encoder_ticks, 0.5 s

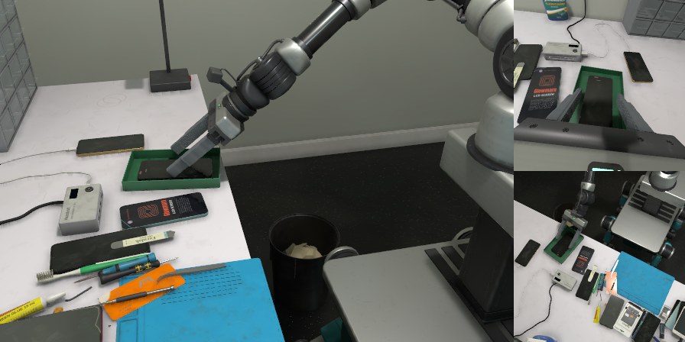R joints 87 73 59 111 -147 21 -100, 562 -328 37, 74 -11 -66, -15 -99 0, 84. Torso joints 144. Camera 571 559 555, -17 -83 -54, -98 21 0
3037,2881,2717,3306,370,2288,907,84,144

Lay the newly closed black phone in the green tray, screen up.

3120,2746,2756,3415,424,2251,930,84,144
